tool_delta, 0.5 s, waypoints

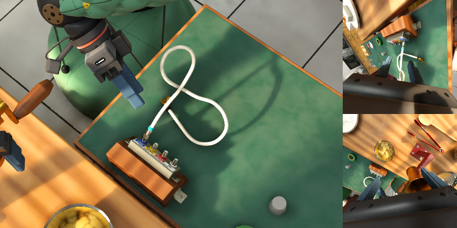R -298 704 239, 0 100 0, -100 0 -8, 110. L -111 923 445, 50 72 -48, -12 61 79, 44. Camera 1812, -5 92 40, 100 5 0

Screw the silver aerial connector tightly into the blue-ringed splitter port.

R501499500500500500500 L496496492495500498500
